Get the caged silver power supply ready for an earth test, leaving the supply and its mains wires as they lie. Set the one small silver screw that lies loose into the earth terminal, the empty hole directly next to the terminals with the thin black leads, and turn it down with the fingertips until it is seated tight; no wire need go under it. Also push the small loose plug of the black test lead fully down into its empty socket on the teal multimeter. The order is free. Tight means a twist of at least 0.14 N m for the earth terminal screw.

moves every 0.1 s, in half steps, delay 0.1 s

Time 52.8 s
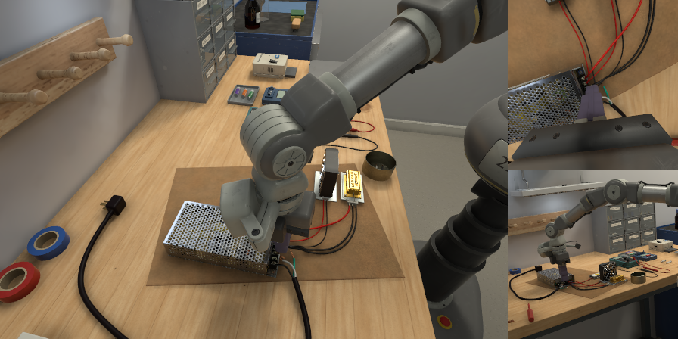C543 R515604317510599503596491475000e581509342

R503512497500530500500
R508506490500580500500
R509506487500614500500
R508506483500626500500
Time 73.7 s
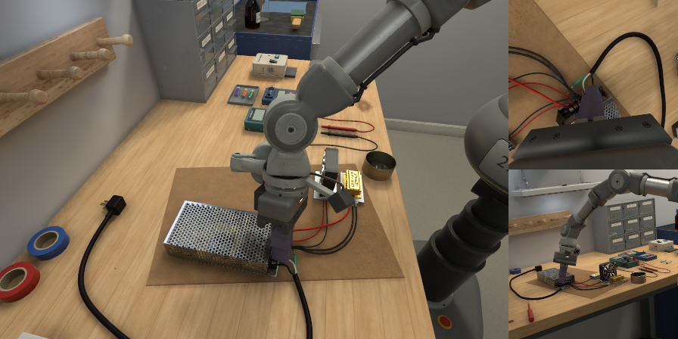C543 R514604311496594465450468419000e581499350

R503492501499470498500
R508492503499424498500
R510498508497394499500
R510500511497390499500
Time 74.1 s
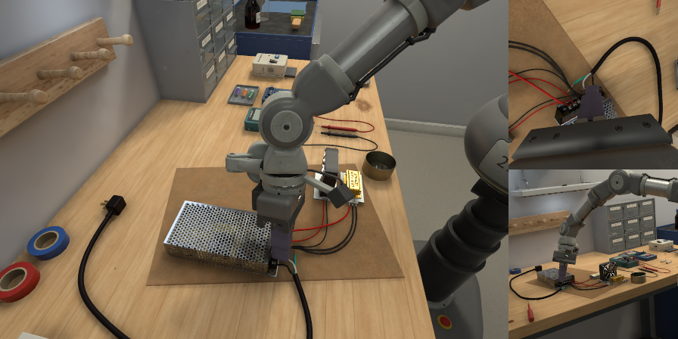C543 R514603311504594465468468411000e581500350

R507506510498422501500
R504512505500466500500
R504512498500516500500
R500506496500552500500
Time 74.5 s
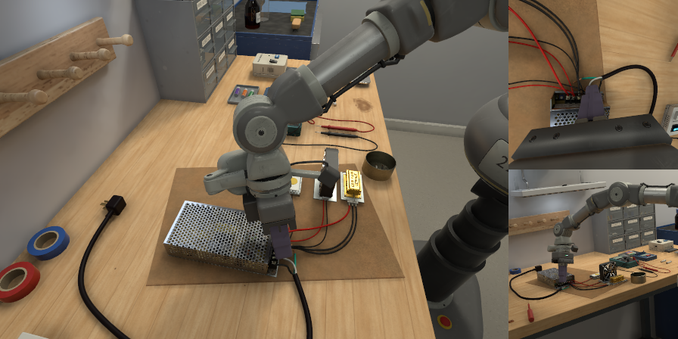C543 R515604313518593469507468406000e578512351

R497506495500572500500
R495504494499580498500
R495504494499580498500
R494504496499576498500
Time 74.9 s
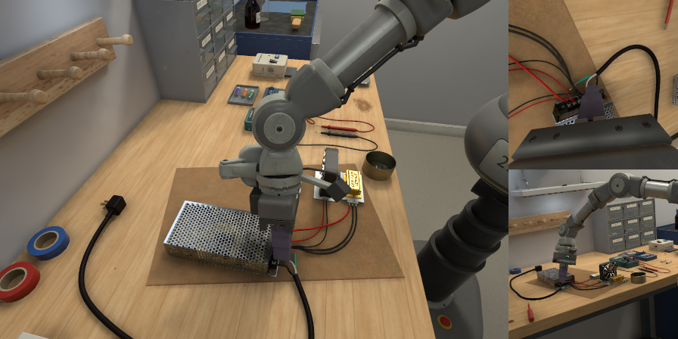C543 R514604312504593464469467411000e579504351

R497498497501554497500
R497492499501522497500
R503490501501472497500
R508492503499426498500
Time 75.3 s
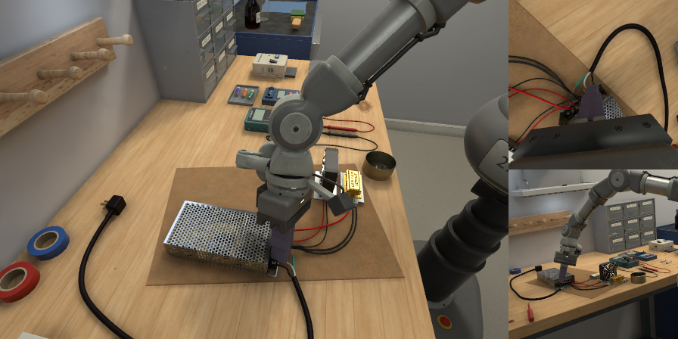C543 R513604311494593464446467422000e581497350

R510498507497396499500
R510502511497392499500
R507506510497424499500
R505512506498466501500
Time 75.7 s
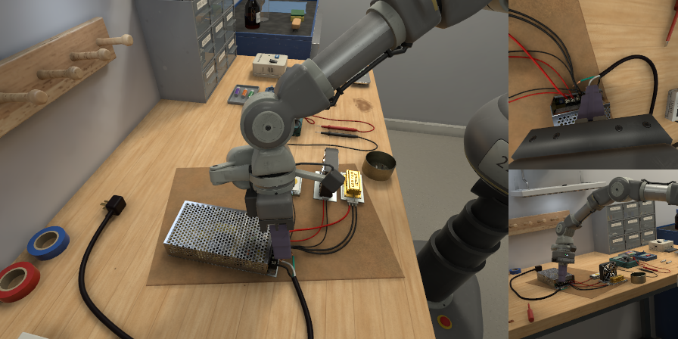C543 R515603312515593467497467406000e579507352

R502512499498516501500
R498506496500550500500
R497506495500570500500
R496506495502578499500
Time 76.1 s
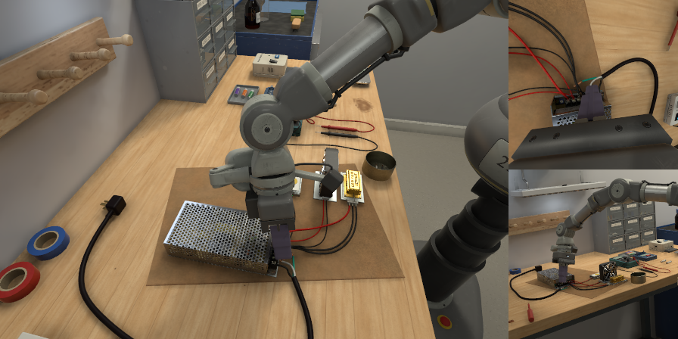C543 R515604312512593465490466407000e578509352

R494504496501580497500
R494504496501576497500
R495498498499554498500
R497492499499522498500
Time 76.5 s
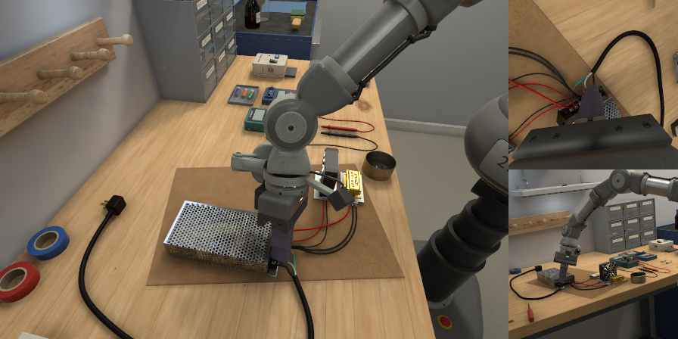C543 R514604311495593463450466420000e581499351

R503490501499470498500
R508492503499422498500
R510498508500392500500
R510500511499388498500
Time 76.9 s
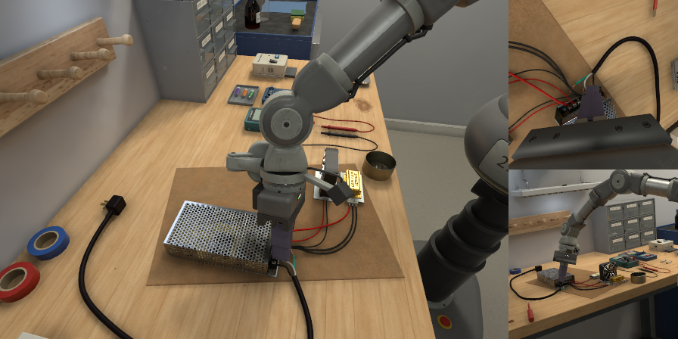C543 R514603311504593463468466412000e580500352

R507500510497422499500
R505500506497460499500
hold
hold
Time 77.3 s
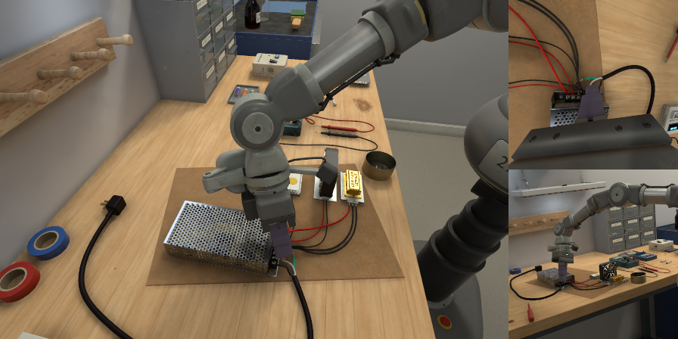C543 R515603313520592467508465407000e578513352

hold
R500506500500506500500
R502512499500512500500
R501512497500532500500
R498506496501554502500e507446497
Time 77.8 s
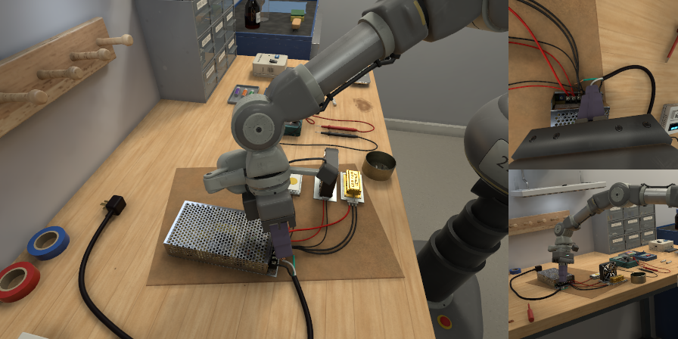C543 R515604313519592466506465407000e578513353

R496506495502570499500
R495506494502576499500
R493506494501576497500
R494504496501572497500
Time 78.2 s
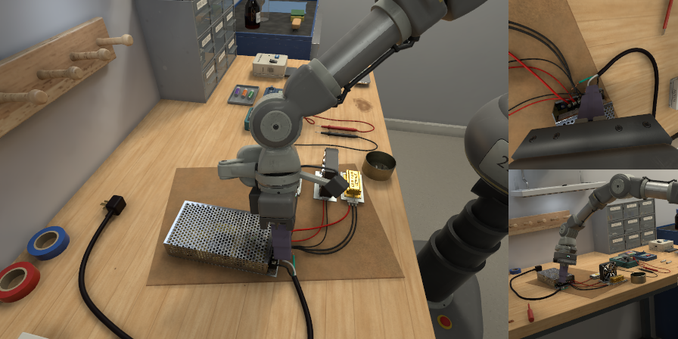C543 R515604312505592462473464410000e579503352

R495498498501552497500
R497492499501520497500
R503492501499470498500
R508492503500424500500
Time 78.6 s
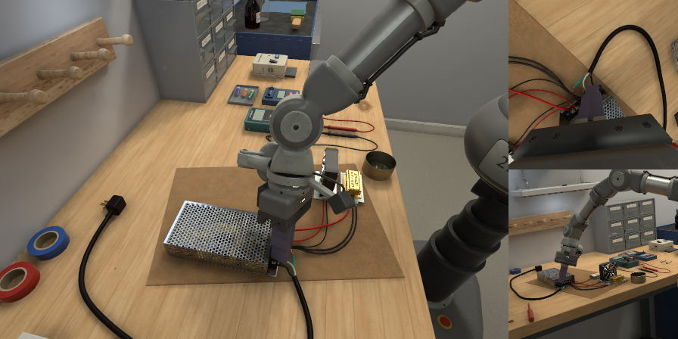C543 R514604311493592462445465424000e581497350

R510498508498394501500
R510500511497390499500
R509506509499422498500
R504512505499464498500
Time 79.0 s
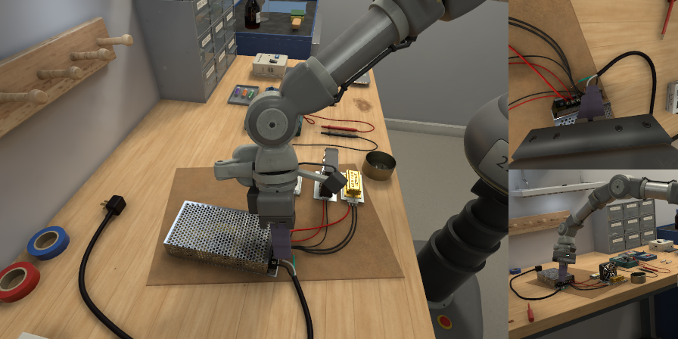C543 R515603312513592463491464407000e578507353

R502512499500514500500
R498506496498550501500
R497506495500572500500
R495506494500580500500
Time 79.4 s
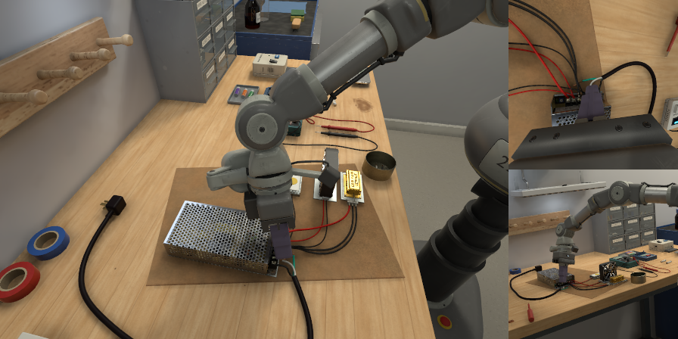C543 R515604312515592464496464407000e578510353

R493506494501580497500
R494504496501576497500
R495498498501554497500
R497492499501522497500
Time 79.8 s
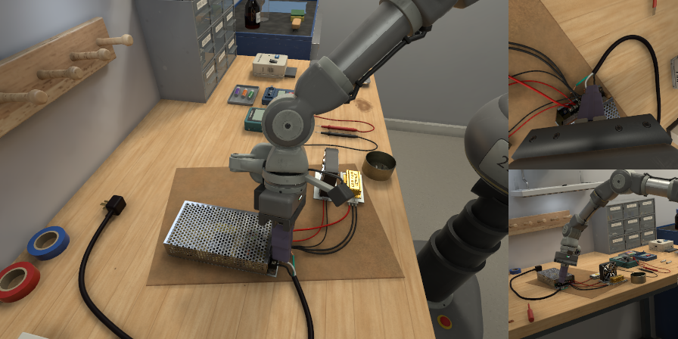C543 R514604311497592460455463419000e580499353

R503492501499470498500
R508492503499426498500
R510498508497396499500
R510500511498394501500
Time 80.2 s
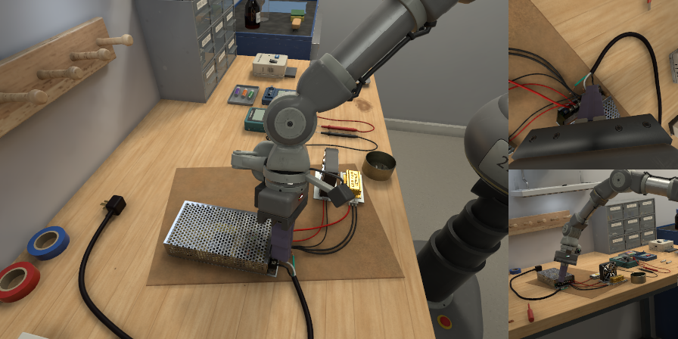C543 R514603311500592460460464416000e580500353

R507506510498424501500
R504512505500466500500
R504512498499514498500
R500506496500550500500
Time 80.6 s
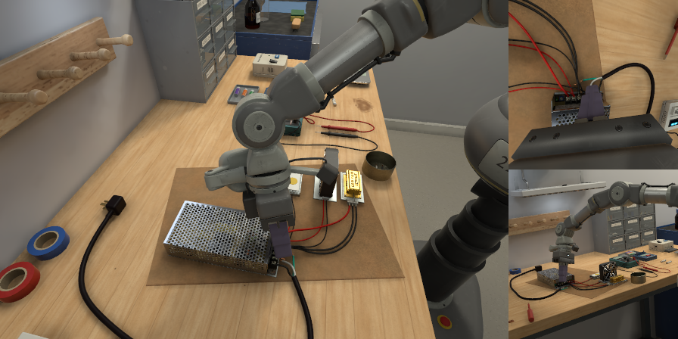C543 R515604313519592465505463407000e578513353

R497506495500570500500
R497504493500578500500
R495504494499578498500
R494504496501574497500
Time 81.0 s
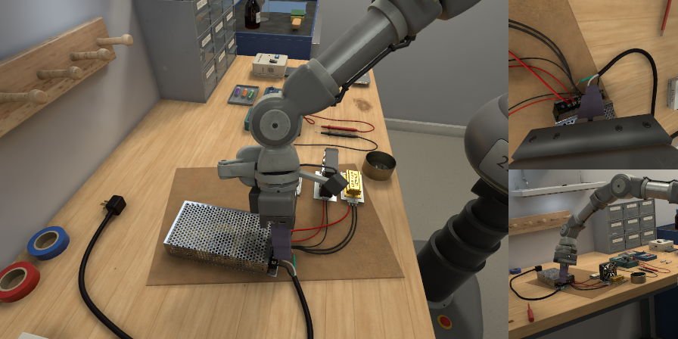C543 R515604312505591460474462411000e579503354

R497498497501552497500
R499492498501522497500
R503492501499472498500
R508494503499428498500
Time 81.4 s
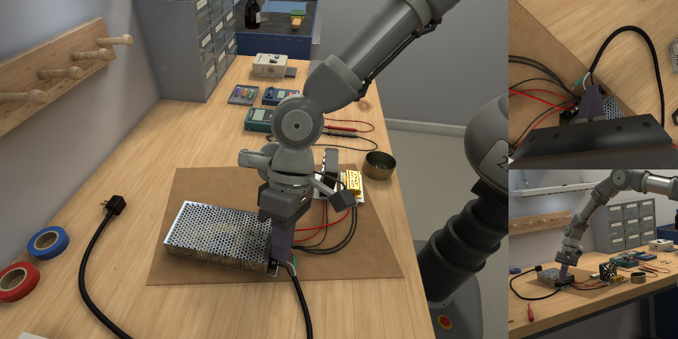C543 R514604311492591460446462424000e581496353

R509498509499398498500
R510500511497394499500
R507506510497426499500
R504512505497466499500
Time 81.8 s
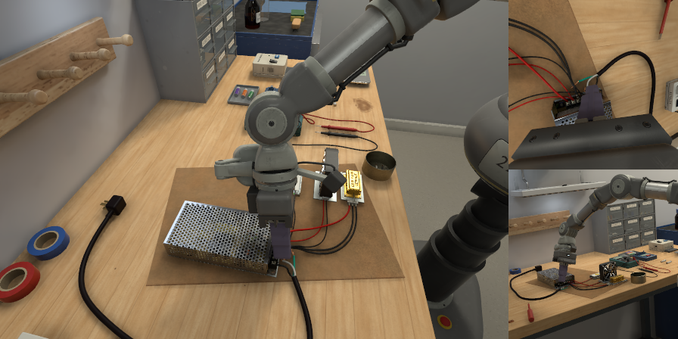C543 R515603312513591461489463408000e578507354

R502512499500514500500
R500506496500548500500
R497506495500570500500
R495504494500578500500
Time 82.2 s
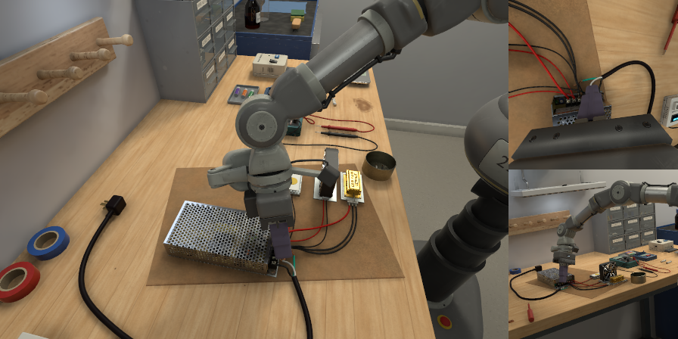C543 R515604313515591461494462408000e578510355

R495504494501578497500
R494504496501574497500
R497498497501552497500
R499492498499520498500
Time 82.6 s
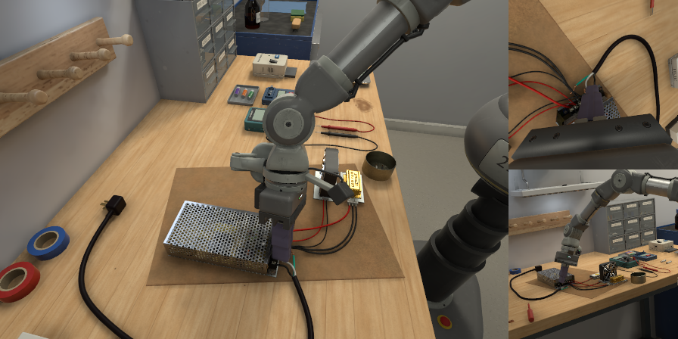C543 R514604311496591458454461420000e580499355

R504492500499470498500
R508492503499428498500
R508498507500400500500
R507500510500396500500
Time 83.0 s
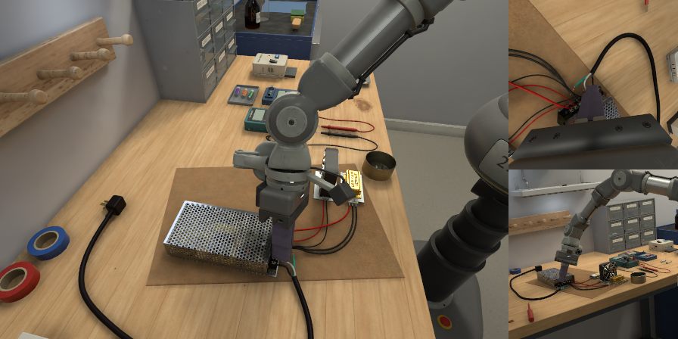C543 R514603311499591458460461417000e580499355

R507506510500426500500
R505512506499466498500
R502512499499514498500
R500506496498548501500
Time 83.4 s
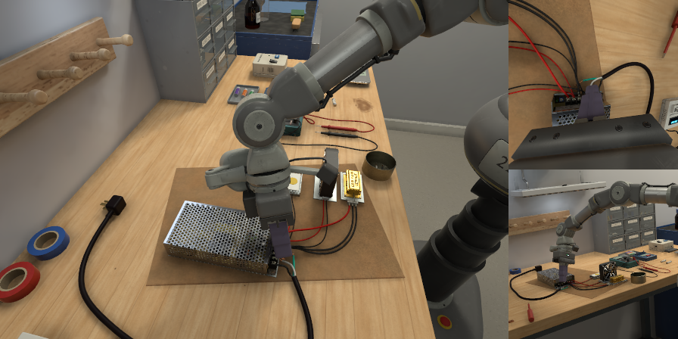C543 R515604313519591463502462408000e577513355

R497506495500568500500
R495504494500576500500
R495504494501576497500
R493504494501574497500
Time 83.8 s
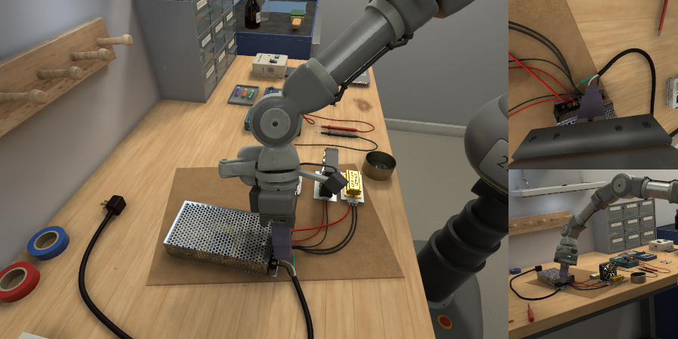C543 R515604312505591458473461412000e579503356

R496498495501552497500
R497492499501522497500
R502490499499470498500
R506492504500426500500
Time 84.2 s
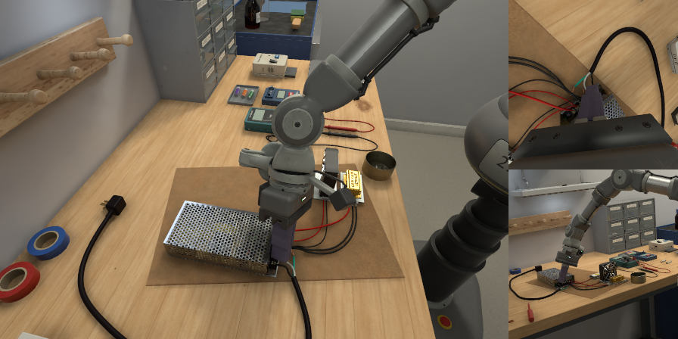C543 R514604311492591459446461426000e581496355

R510498507500398500500
R510500511500396500500
R509500509499426498500
hold
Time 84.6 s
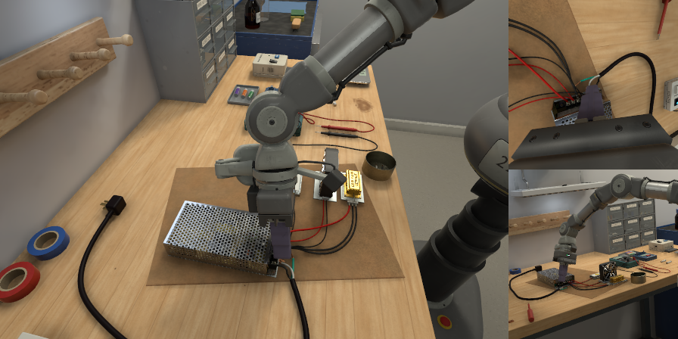C543 R515603312513591460488461408000e578507355

hold
hold
R500500500
R500502500
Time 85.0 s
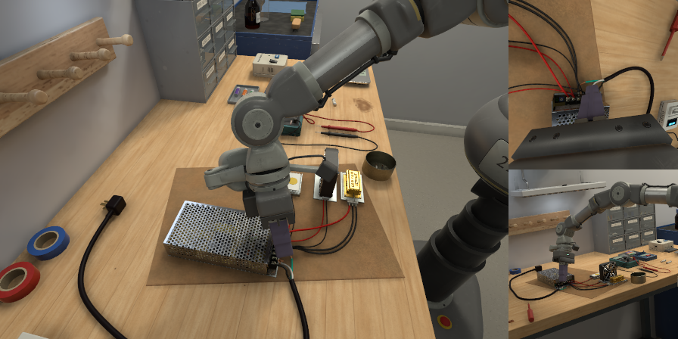C543 R515603313520591462503461408000e577513355

R500508500
R500512500501504502500
R499512498501524502500
R498506496500550500500
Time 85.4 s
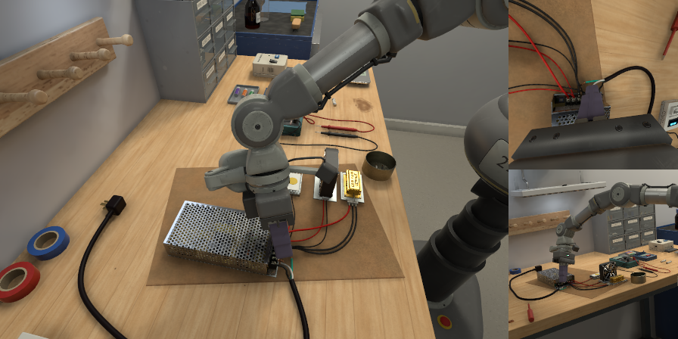C543 R515604313519591462503461408000e577513355

R496506495500568500500
R496506495499574498500
R493506494502576499500
R494504496501572497500
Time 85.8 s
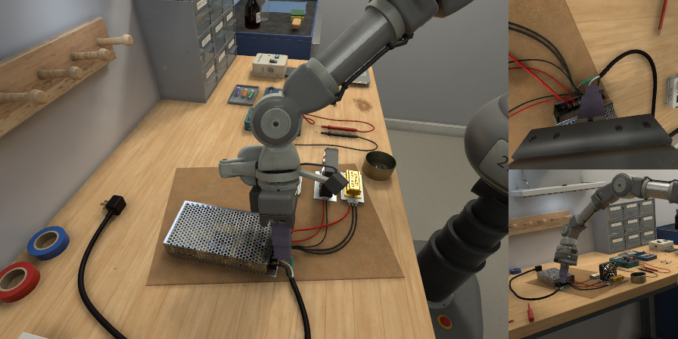C543 R515604312505591458473460412000e579503356

R494498496501550497500
R497492497497524499500
R500490500487494506500
R503492501477474517500
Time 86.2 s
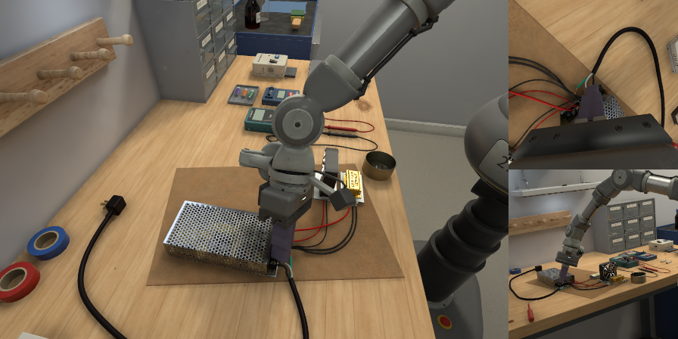C543 R514604311491591458446461426000e581496355

R505496506469462523500e488520594
R505498506466458527500
R504496505464458528500
R504496505466460527500
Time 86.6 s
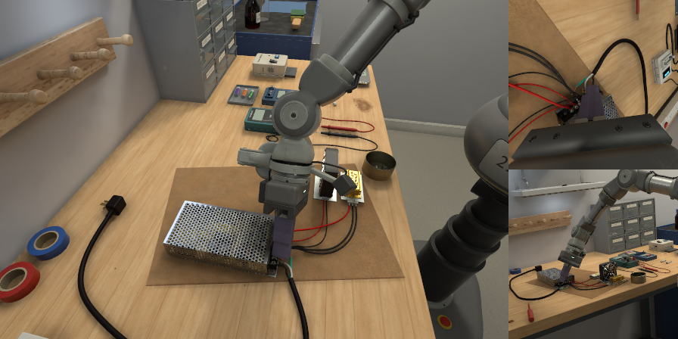C543 R514603312490582444465444425000e579499368

R503496505475472518500
hold
R502498499495496503500
hold
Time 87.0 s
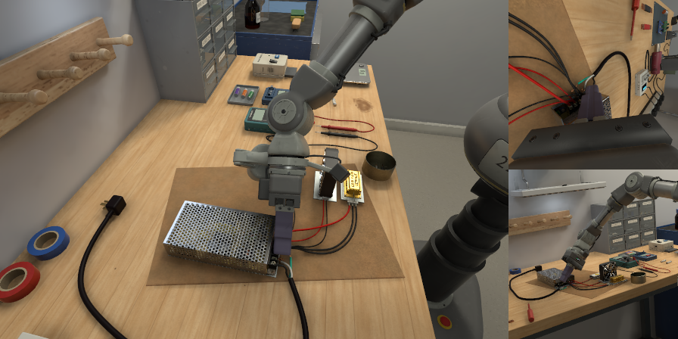C543 R514603313493571430486430430000e578506380

hold
hold
hold
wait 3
R501504502
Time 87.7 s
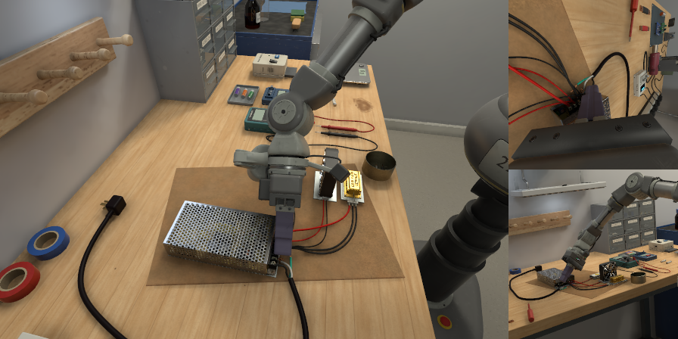C543 R515603312493571430486429431000e578506380

R501508502
R501512502
R500514500
R500516500
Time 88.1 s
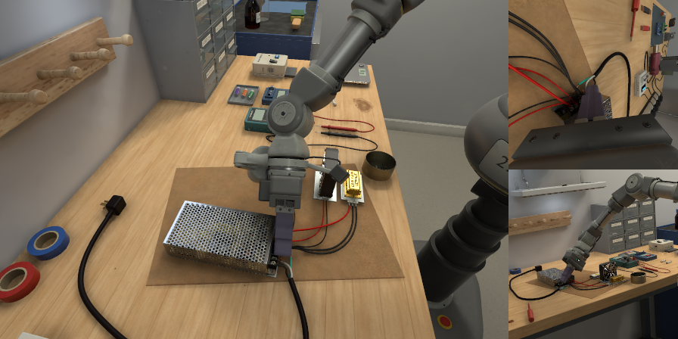C543 R515604313493571430486429431000e578507380

R500522500
R500526500
R500530500
hold
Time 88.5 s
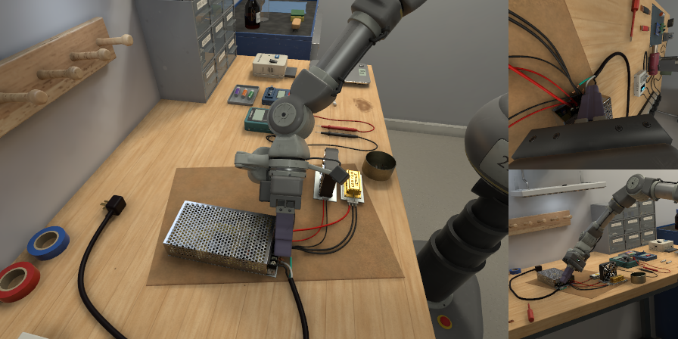C543 R515604313492570429487428431000e577509381

hold
hold
R500534500
R500540500
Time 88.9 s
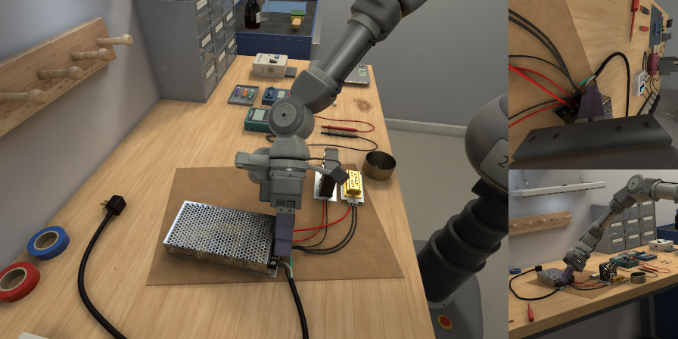C543 R515604313492569428487428432000e577509381

R500540500505506496500
R499540498505512496500
R499540498506516495500
R499540498506516495500
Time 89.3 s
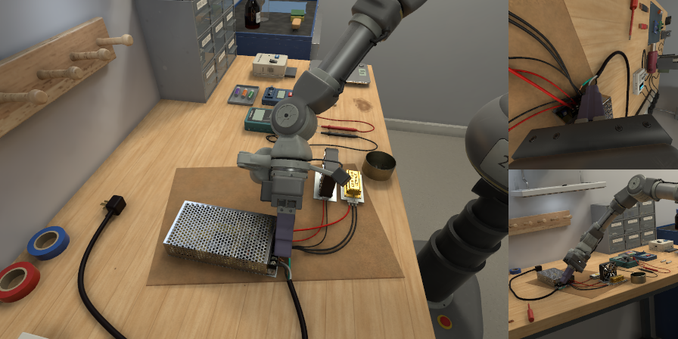C543 R515604312489568428486427433000e578509382

R499540498506516495500
R499540498506516493500
R497538499506516493500
R497538499507516492500
